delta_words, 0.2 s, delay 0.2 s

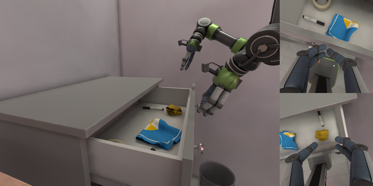R 246 56 819, -30 94 17, 48 0 88, 45, tips 0 -32 145, 12 31 147, -12 31 147. L 203 166 438, -48 87 7, 14 0 99, 1, tips 0 9 146, 12 -8 147, -12 -9 147. Base. Camera 328, 0 24 97, 100 2 0

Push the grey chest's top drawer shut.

R right 0 tipaway 0 open 1t500500500i500500500m500500500 L left 27 down 42 away 9 tipleft 3 close 1t500479489i500518493m500518493 B500500500
